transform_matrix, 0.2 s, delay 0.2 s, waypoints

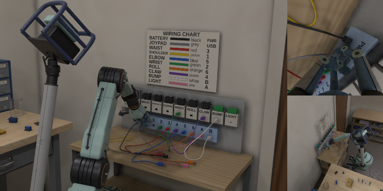R 626 165 75, 58 0 -81, 81 -6 58, 20, tips 0 28 101, 12 1 142, -14 2 143. Base. Camera -941 -800 652, 83 51 -22, 53 -85 1
matrix: 0.049 0.810 0.584 0.626 0.998 -0.058 -0.002 0.165 0.032 0.583 -0.812 0.075; gripper: 0.020; thumb: 0.000 0.028 0.101; index: 0.012 0.001 0.142; middle: -0.014 0.002 0.143
base: 0.000 0.000 0.000

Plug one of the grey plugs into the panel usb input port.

matrix: 0.048 0.813 0.580 0.635 0.998 -0.060 0.001 0.165 0.035 0.579 -0.815 0.076; gripper: 0.006; index: -0.005 -0.001 0.132; middle: 0.005 0.001 0.133
base: 0.000 0.001 0.000
